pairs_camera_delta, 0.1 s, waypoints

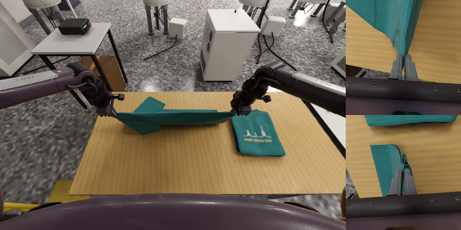R 319 -16 720, -1 42 91, 1 91 -42, 4. L -309 -11 717, 0 42 91, 1 91 -42, 5. Base. Head 0 54. Camera 832, 0 -58 -82

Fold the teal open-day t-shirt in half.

R: position x=+1 y=+33 z=+5 rotation rx=-0.6 ry=+0.1 rz=+0.0 grip=-4 | L: position x=+0 y=+33 z=+5 rotation rx=-0.9 ry=-0.1 rz=+0.0 grip=+2 | base forward=+0 left=+0 turn_left=+0.0 | head pan=+0.5 tilt=+0.0
